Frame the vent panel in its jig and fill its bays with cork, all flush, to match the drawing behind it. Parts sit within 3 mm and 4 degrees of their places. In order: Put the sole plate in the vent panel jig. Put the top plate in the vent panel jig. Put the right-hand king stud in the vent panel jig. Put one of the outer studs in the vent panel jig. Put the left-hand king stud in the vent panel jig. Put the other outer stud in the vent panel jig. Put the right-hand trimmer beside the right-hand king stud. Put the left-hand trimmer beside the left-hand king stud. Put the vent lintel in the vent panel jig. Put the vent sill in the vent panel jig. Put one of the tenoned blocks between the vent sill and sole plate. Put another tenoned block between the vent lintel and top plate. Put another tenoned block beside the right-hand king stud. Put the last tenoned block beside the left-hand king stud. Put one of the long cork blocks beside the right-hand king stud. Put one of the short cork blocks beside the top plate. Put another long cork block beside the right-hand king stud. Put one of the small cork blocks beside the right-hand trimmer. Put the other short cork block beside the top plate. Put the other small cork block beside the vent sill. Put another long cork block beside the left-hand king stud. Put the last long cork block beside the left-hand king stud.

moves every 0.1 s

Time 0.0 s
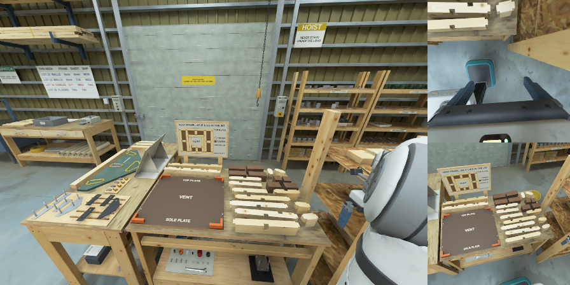C523 R620609334501600500600499499110e552525275 E501523

hold
B500500504
B500500515
B500500532
R499500501 B500500552
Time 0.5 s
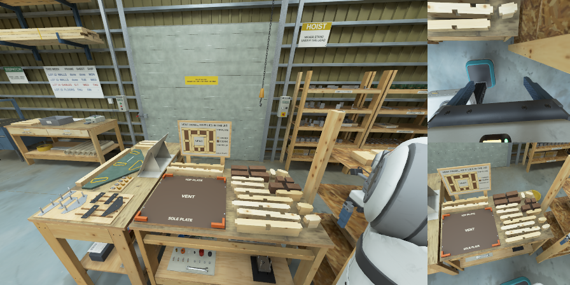C523 R620609334500600500600500499110e552525275 E501523

B500500571
B500500584
R500500500 B500501596
R499500501 B501501605
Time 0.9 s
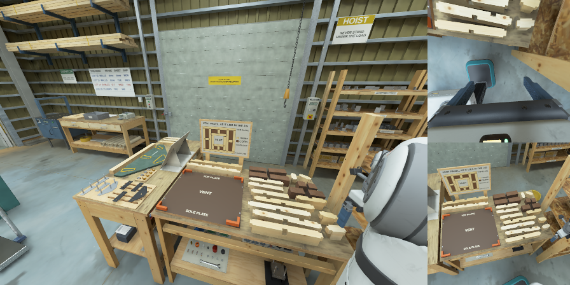C523 R619609334500600500600500499110e553525275 E501523

B499500609
R500500499500499500500 B499501608
B501503595
R499500501500500500500 B501504584
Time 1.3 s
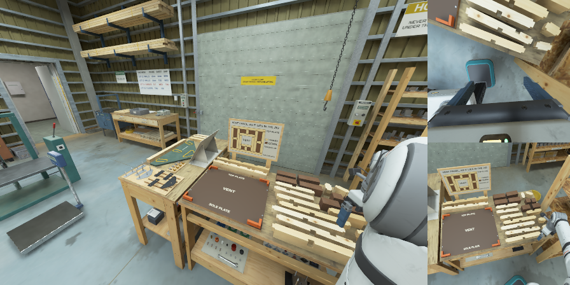C523 R619609334501600500600499500110e553525274 E501523

B499501567
B499503548
hold
R498500502
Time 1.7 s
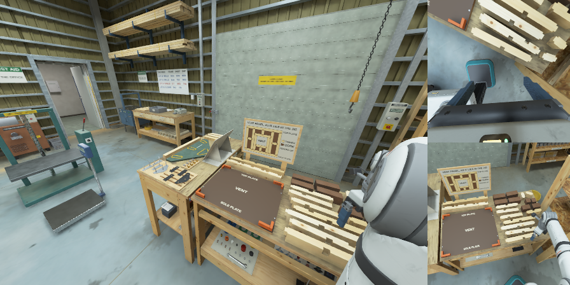C523 R620609334501600500600499500110e553525274 E501523

hold
R502500497
hold
hold
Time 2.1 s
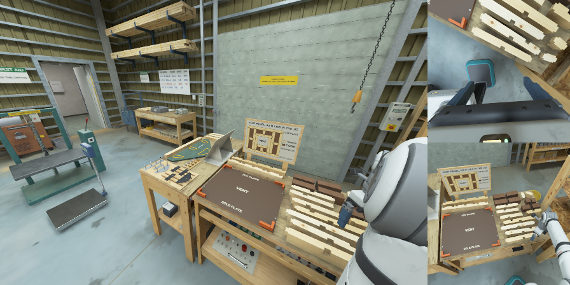C523 R620609334500600500600500500110e553525275 E501523

R501500500
hold
hold
hold
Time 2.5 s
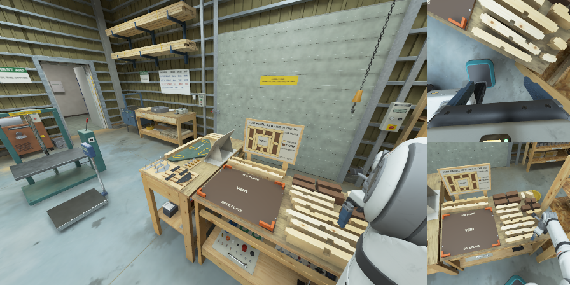C523 R620609334500600500600500500110e552525275 E501523

B500500500
B504500495
B512500487
B521500475
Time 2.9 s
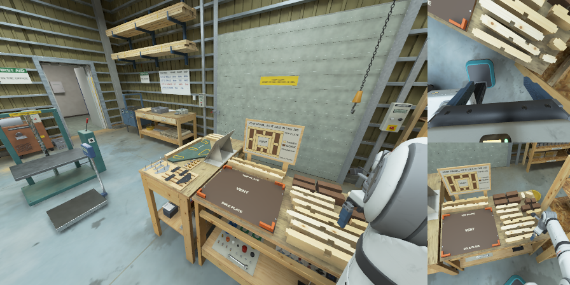C523 R620609334500600501600500500110e552525275 E501523

B528499459
R501500500 B536498442
R501500499 B542496428
R502501500 B548495417
